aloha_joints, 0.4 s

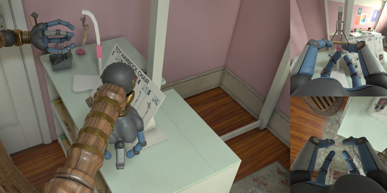R joints 47 48 -106 123 47 -101 68, 450 -57 292, -1 0 -100, 99 16 -1, 43, tips 0 -31 178, 31 0 179, 0 31 179, -31 0 179. L joints 13 -38 57 87 132 -70 23, 161 628 278, 99 16 0, 11 -68 73, 9, tips 0 27 179, 39 0 181, 0 -1 166, -40 0 181. Torso joints 614. Base. Camera 512 -660 1038, 1 76 -65, 100 3 5
[0.230, -0.661, 0.989, 1.525, 2.307, -1.219, 0.406, 0.05, 0.000, 0.027, 0.179, 0.039, 0.000, 0.181, 0.000, -0.001, 0.166, -0.040, 0.000, 0.181, 0.824, 0.832, -1.842, 2.140, 0.821, -1.766, 1.183, 0.22, 0.000, -0.031, 0.178, 0.031, 0.000, 0.179, 0.000, 0.031, 0.179, -0.031, 0.000, 0.179, 0.614, 0.000, 0.000, 0.000]

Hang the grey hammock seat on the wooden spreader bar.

[0.224, -0.710, 1.002, 1.466, 2.293, -1.113, 0.587, 0.01, 0.000, 0.028, 0.179, 0.047, 0.000, 0.182, 0.000, 0.007, 0.159, -0.048, 0.000, 0.182, 0.824, 0.832, -1.842, 2.140, 0.821, -1.766, 1.183, 0.22, 0.000, -0.031, 0.178, 0.031, 0.000, 0.179, 0.000, 0.031, 0.179, -0.031, 0.000, 0.179, 0.614, 0.000, 0.000, 0.000]
